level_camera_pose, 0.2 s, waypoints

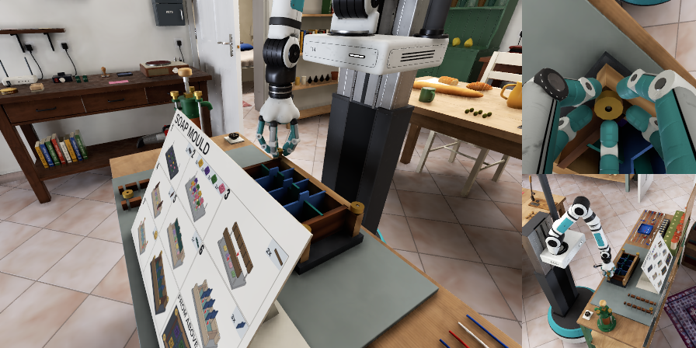R 48 328 682, 0 100 0, 27 0 -96, 34, tips 0 -25 147, 24 -7 146, 15 20 146, -14 20 147, -23 -8 146. Base. Camera 441, 0 52 86, 100 0 0
R512582421500600500527500404034t500500500i500500500m500500500r500500500l500500500 B500500500

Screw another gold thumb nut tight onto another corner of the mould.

R512582421500600500566500425034i499500500r500500499
